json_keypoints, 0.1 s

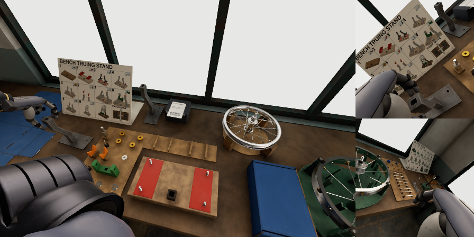R 304 -520 246, 19 -8 -98, 89 -41 21, 85, tips 15 -3 124, 23 97 125, 6 97 125, -10 40 66, -22 39 59. L 186 707 182, 0 0 -100, -96 -29 0, 42, tips 15 -18 124, 24 -75 125, 6 -75 125, -10 -40 66, -22 -39 60. Base. Head 34 45. Camera 117 45 626, 58 39 -71, 56 -83 0
{"right": {"points": [281.7, -509.9, 363.5, 257.5, -498.7, 235.3, 350.9, -541.2, 256.9], "thumb": [15.0, -2.9, 124.1], "index": [23.4, 97.0, 125.1], "middle": [6.3, 96.9, 125.4], "ring": [-9.8, 40.3, 65.9], "little": [-21.6, 38.9, 59.3]}, "left": {"points": [186.1, 706.4, 301.6, 156.2, 697.9, 181.5, 215.9, 715.6, 181.6], "thumb": [15.2, -18.0, 124.3], "index": [23.7, -75.0, 125.2], "middle": [6.2, -75.4, 125.3], "ring": [-9.8, -40.2, 65.9], "little": [-21.5, -39.0, 59.7]}, "base": [0.0, 0.0, 0.000], "head": [0.593, 0.794]}

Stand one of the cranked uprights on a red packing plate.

{"right": {"points": [281.6, -510.2, 363.4, 257.4, -498.9, 235.1, 351.0, -541.5, 256.7], "index": [23.4, 97.2, 125.1], "middle": [6.3, 97.1, 125.4], "ring": [-9.9, 40.3, 65.5], "little": [-21.2, 39.4, 59.0]}, "left": {"points": [186.3, 706.3, 301.4, 157.6, 698.1, 181.4, 215.1, 715.3, 181.4], "thumb": [15.3, -20.4, 124.3], "index": [23.7, -72.5, 125.2], "middle": [6.2, -72.9, 125.3], "ring": [-9.8, -40.3, 65.9], "little": [-21.0, -38.9, 59.7]}}
